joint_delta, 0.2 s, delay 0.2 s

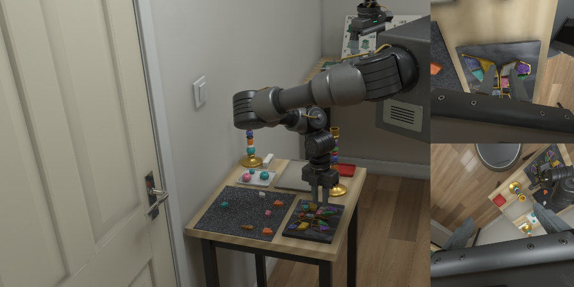R joints 133 8 -86 126 -69 39 -143, 315 -32 484, 0 0 -100, 0 100 0, 110. L joints 71 25 -118 121 -66 -33 -76, 323 187 42, 0 0 -100, -98 -18 0, 26. Torso joints 856. Camera -698 1339 989, 73 -54 -42, -62 -78 -9

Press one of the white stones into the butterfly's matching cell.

L490504501477514500472500
